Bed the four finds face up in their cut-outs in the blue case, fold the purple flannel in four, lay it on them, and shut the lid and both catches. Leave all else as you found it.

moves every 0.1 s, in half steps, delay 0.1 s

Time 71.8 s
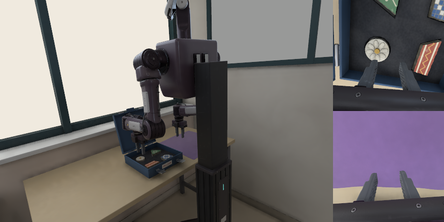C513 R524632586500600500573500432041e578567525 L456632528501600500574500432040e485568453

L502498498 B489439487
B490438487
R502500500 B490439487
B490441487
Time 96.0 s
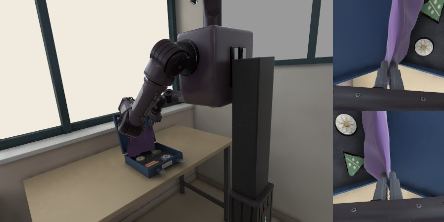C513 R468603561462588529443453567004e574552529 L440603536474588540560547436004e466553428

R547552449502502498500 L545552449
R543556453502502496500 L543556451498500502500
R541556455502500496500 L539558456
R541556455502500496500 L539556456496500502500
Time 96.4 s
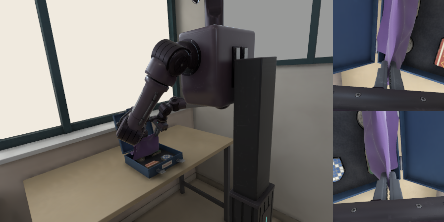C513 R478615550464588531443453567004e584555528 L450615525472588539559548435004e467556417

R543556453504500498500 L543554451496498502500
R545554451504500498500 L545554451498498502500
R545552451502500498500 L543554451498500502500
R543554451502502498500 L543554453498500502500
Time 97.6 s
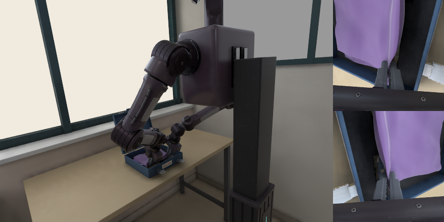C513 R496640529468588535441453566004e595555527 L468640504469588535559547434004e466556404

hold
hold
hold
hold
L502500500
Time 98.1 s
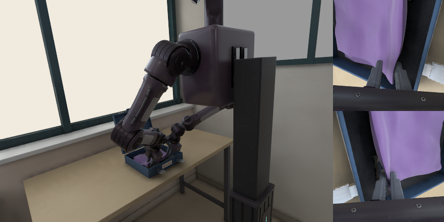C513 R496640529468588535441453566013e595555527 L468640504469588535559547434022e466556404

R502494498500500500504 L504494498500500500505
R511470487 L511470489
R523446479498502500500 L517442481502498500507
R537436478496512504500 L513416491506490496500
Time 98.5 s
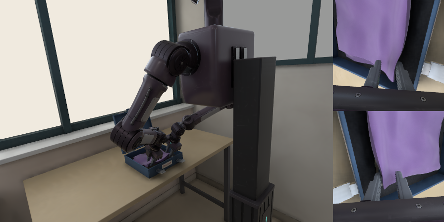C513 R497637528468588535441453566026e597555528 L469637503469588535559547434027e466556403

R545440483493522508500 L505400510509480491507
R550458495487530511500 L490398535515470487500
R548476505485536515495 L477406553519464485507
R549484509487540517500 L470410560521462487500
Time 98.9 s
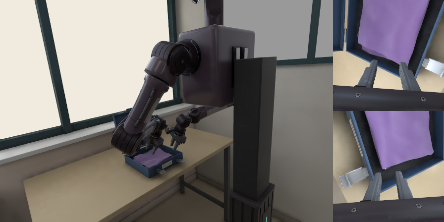C513 R506625525469589534455454577026e609553527 L470617505469588537571547447041e469557398

R547484511487542519492 L468410560521460489506
R547486509487542519500 L468408562523460487500
R548488505489542519496 L470410564523460487507
R548492501487542519500 L468416568523458487500
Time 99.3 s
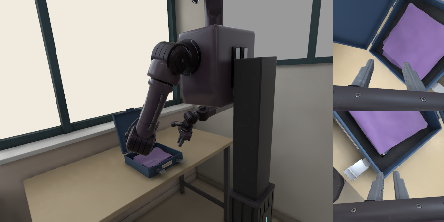C513 R517622527467588535487460591018e621550524 L463597519467584542587545479054e478563407

R546496499485544519496 L464420572523456485506
R544500499485546519500e535482490 L464424574523456481500
R544504497485546521500 L465428576525456480506
R544510493485546523500 L463434582527456480500
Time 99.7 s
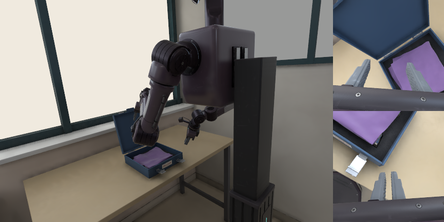C513 R527621528466587536524471592010e630546522 L455579536463582544593533517067e479561425

R543512489485546523490 L461438585531456482506
R541512487487546525500 L461440585533460484500
R537512488489542525500 L463442580531462488503
R531512490493534520500 L468452564528470492500
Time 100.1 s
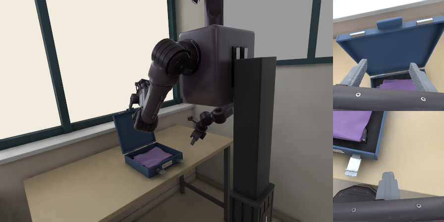C513 R536623527464585539559489580000e637542518 L447566555459577549585512552079e478553443

R522508495497526516500 L477464548522478497500
R512502495498514508500 L485480523512488499500
R504500496
hold
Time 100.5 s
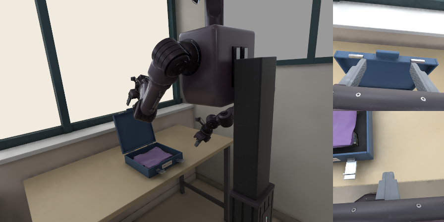C513 R542625526462582543575500566000e640542514 L441558567453571552574500567082e477546452

hold
hold
hold
R498498498
R498498496
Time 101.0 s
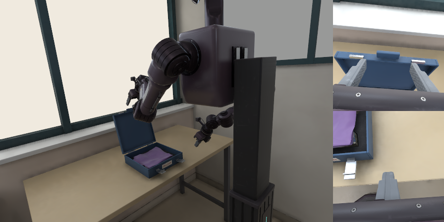C513 R542625526462582543575500566000e640542514 L441558567453571553574500567082e477546452

hold
hold
hold
L487518509
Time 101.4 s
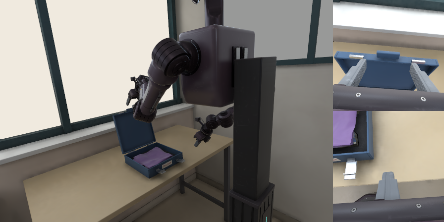C513 R541625526462582543575500567000e640542514 L441558567453571553574500567082e477546452

L473536522
L472540526
L475534524
L477532519
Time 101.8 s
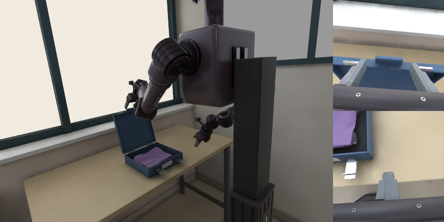C513 R541625526462582543575500567000e640542514 L436566572453571552574500567082e478544455

R500498496 L481526517
L491514509
hold
hold
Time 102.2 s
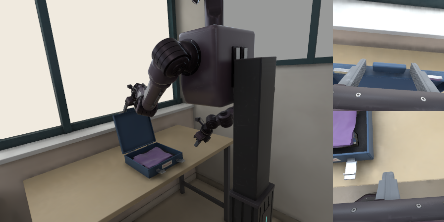C513 R541625526462582543575500567000e640542514 L433571575453571552574500567082e478542458

L500498494500500500473
L500498496
hold
hold
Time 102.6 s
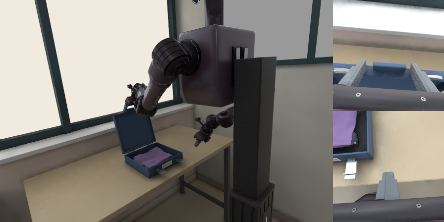C513 R541625526462582543575500567000e640542514 L433571575453571552574500567082e478542458

hold
hold
hold
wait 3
L518490473
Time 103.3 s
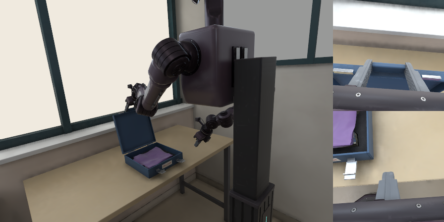C513 R541625526462582543575500567000e640542514 L433571575453571552575500567060e478541458

L541484447498500498500
L560486426496500496500
L569490416496500494505
L571498412494500494500
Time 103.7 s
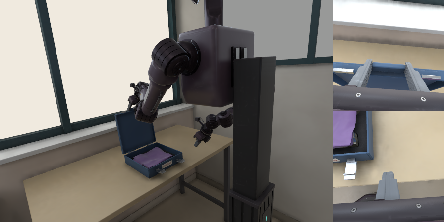C513 R541625526462582543575500567000e640542514 L441568567453571552574500567060e478549450

L569506414494500494500
L569516416494500492500
L569526416494500492500
L567536418494498494500
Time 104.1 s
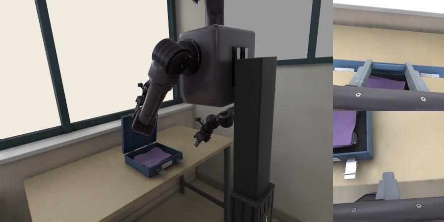C513 R541625526462582543575500567000e640542514 L457569548456575550575500566060e476556436

L565544420494498494500
L561552422494498492500
L559558424494500494500
L556568430494500494500
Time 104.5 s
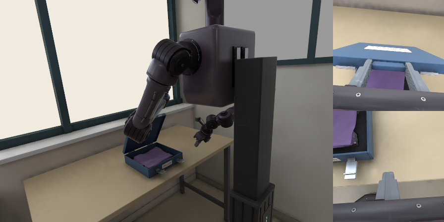C513 R541625525462582543575500567000e640542514 L472578531458578546575500567060e471557423

L552576433494500494500
L548582437494500494500
L543584443496500494500
L537590450494498496500
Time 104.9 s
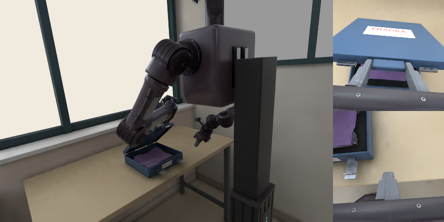C513 R541625526462582543575500567000e640542514 L485594518462581544575500566060e467557414

L531590456494498496500
L524586464496500496500
L520582471496500496500
L513570477496500496500e525516484
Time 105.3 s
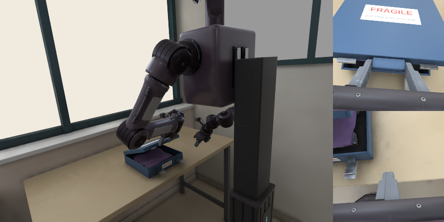C513 R541625526462582543575500566000e640542514 L493613509464584541575500566060e469558411

L509558483498500496500e523514485
L505550486498500496500e523512489
L503546488
L502536492498498496500
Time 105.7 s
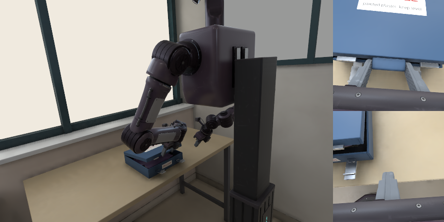C513 R541625526462582543575500567000e640542514 L495627506465585539575500566060e474561408

L502528492
L500524494498500498500
L500526494
L500514494
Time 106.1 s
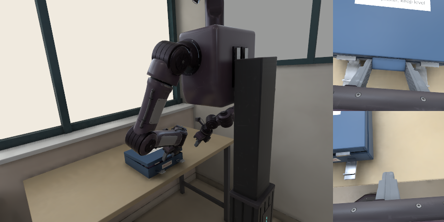C513 R541625526462582543575500567000e640542514 L496634505466586538575500567060e477562408

hold
hold
L498500494500500498516
hold
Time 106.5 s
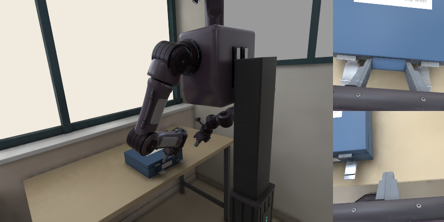C513 R541625526462582543575500567000e640542514 L496636505466586537575500567060e478563408

hold
L498498496
hold
hold
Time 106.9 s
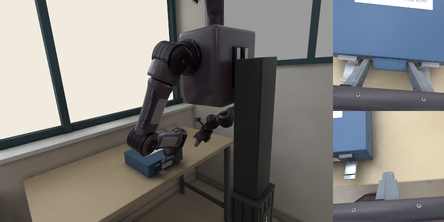C513 R541625525462582543575500567000e640542514 L496636504467587537574500567076e478563407

L504494496
R500500498 L513474485
R493502490 L518454469500500502470
R473512460 L508466439504500504500
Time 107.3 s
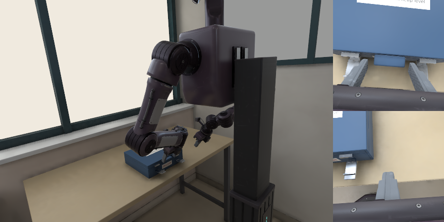C513 R541625525462582543575500567000e640542514 L498632502467587537575500567076e477562406

R454522431 L497492416506500506460
R443526415 L486512405506500506460e452470475
R443528417 L482522409506500506460e464474476
R454524433 L485522427504498506460
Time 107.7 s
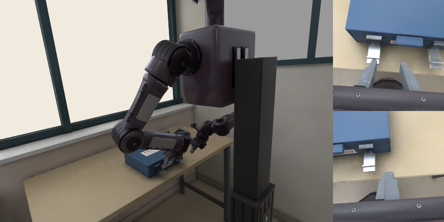C513 R531631511462582543575500567000e631554505 L497631484464584541575500566035e466556402

R467516452 L493514448504500504472
R486508475 L498508474502500502500
R498502492 L502502492
hold
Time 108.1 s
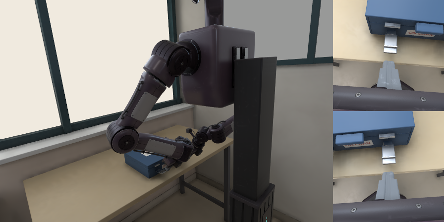C513 R525634502462582543575499566000e622561497 L495634475462582543574499567000e464553397

hold
hold
hold
R504498500 L502500500
L502500502
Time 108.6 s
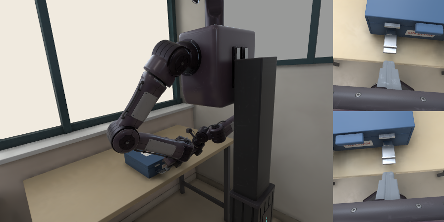C513 R525634502462582543575500566000e622561497 L495634475462582543574500567000e464554397

hold
R502500500
hold
hold
R498524502 L498524502
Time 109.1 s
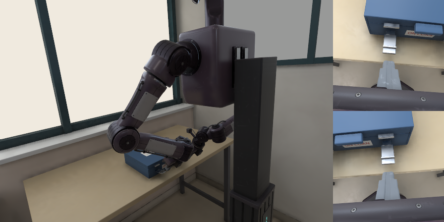C513 R525634503462582543575500566000e623561497 L495634476462582543574500567000e464554398

R494550506 L496548506
R491552511e484506501 L493552508
R489540515e482506505 L489542513
R485524517 L483524519
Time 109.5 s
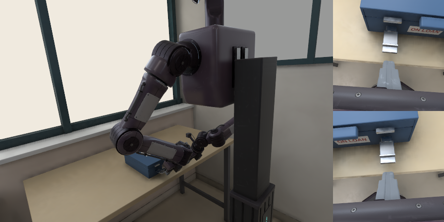C513 R524642504462582543575500566000e620562497 L494642477462582543574500567000e467556397

R481506521 L481506521
R481484519 L483482519
R485466515 L485464517
R481460523 L479462521e480486503
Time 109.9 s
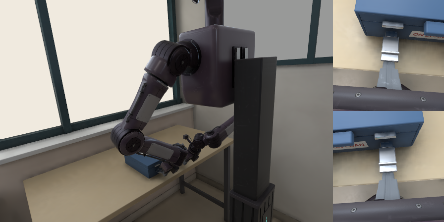C513 R520644508463582543575500566000e618563498 L490644481462582543574500567000e467556398

R480468525 L477468523
R479478523 L479478523
R481488521 L483488519
R485492515 L487492517
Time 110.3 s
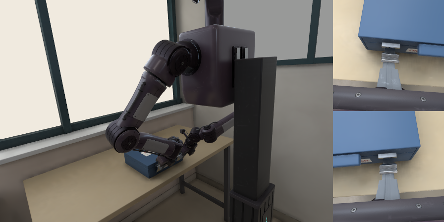C513 R516638513462582543575500566000e617563500 L485638486462582543574500567000e463553397

R491496513 L489496513
R493498510
R495498508
L500500502
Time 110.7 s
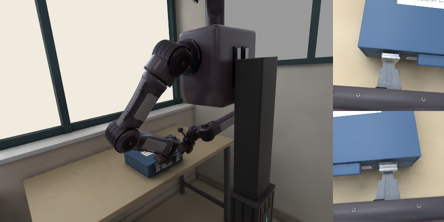C513 R513637516462582543575500566000e615563501 L483637489462582543574500567000e463553397

hold
R504498498500500502510 L504496498500500502510
R517488483500500502507 L515488483500500500507
R534474470500500500536e523490509 L528474464500500500536
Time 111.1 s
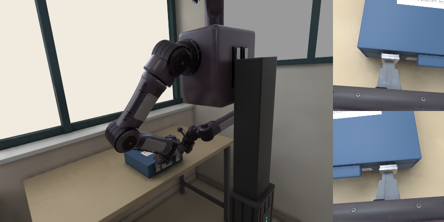C513 R513637516462582543575500566000e615563501 L483637489462582543574500567000e463553398

R546452473 L521452451
R551434485502500500540 L507432447500500502540
R550426495500500500540 L499426450500500500540e463462482
R544428501500500500540 L493428456500500500540e465462488
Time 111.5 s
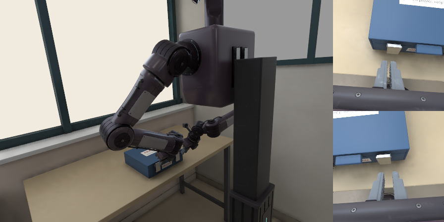C513 R522627511462582543575500567022e623559503 L487627480462582543575500567004e459549394

R534442504500500500540 L492442466500500500540e474468494
R524456505502500500540 L494458474500500500540e484478499
R514476501 L497478486500500502540e494492502
L500492494500500502540
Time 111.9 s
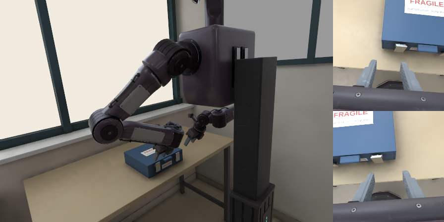C513 R529614512461582543574500567059e629554507 L485614472462582543575499566047e452542392

L500498498500498500528
R502500500
hold
hold
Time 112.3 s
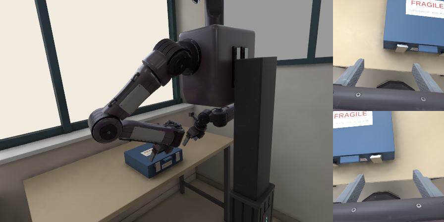C513 R530613512462582543574500567090e629554507 L485613471462582543574499567090e452542392

hold
hold
hold
hold
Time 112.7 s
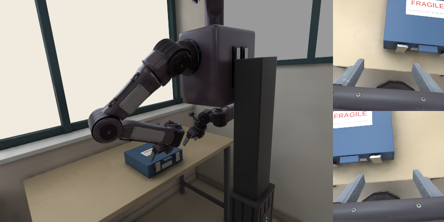C513 R530613512462582543574500567090e629554507 L485613471462582543574499567090e452542392

hold
hold
hold
hold
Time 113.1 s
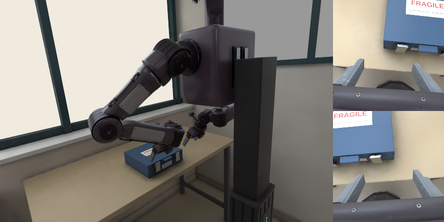C513 R530613512462582543574500567090e629554507 L485613471462582543574499567090e452542392

done
